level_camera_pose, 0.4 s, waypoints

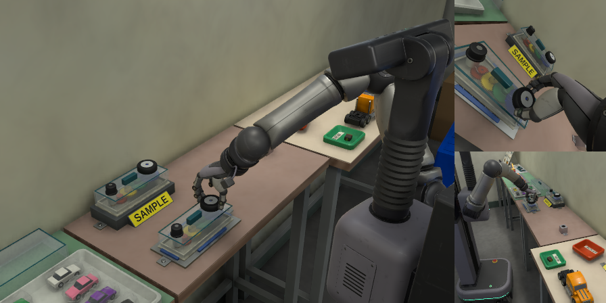R -28 646 922, -1 100 0, -81 -1 59, 42, tips 13 12 105, 20 66 105, 5 66 105, -9 36 47. Base. Camera 712, 1 49 87, 100 -1 0
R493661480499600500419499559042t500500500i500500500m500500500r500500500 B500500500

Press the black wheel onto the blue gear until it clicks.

R493665480500600500420500559028t504537488i498479495m500482495r500500501
